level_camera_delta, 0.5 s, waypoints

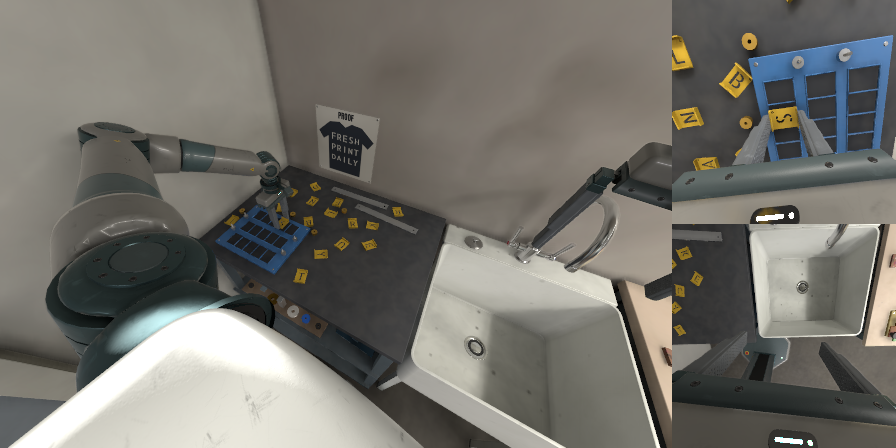R 391 292 182, 0 100 0, 78 0 -63, 128. L -220 664 608, 0 100 0, -48 0 -88, 48. Base. Head 39 48. Camera 708, 0 75 66, 100 0 0

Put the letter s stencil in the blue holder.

R500500500 L504507499500500500496 B500500500
